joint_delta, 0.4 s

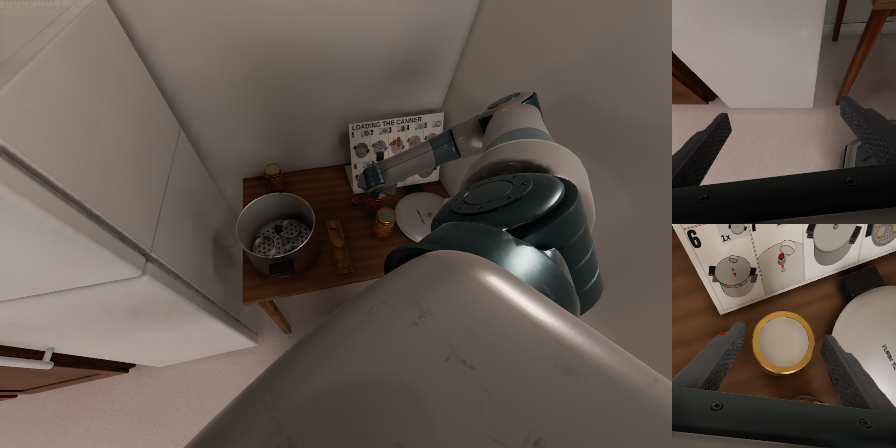R joints 44 73 -89 101 26 -64 -58, 462 -639 885, 25 -50 -83, -89 -45 1, 90. L joints -28 -2 43 130 53 -83 124, 315 373 921, 61 -27 -75, -40 -92 0, 128. Torso joints 922. Base. Head -44 56. Camera 103 -52 1635, 40 -39 -83, -70 -71 0

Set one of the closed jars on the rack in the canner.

R496495500489500507500460 B500500500
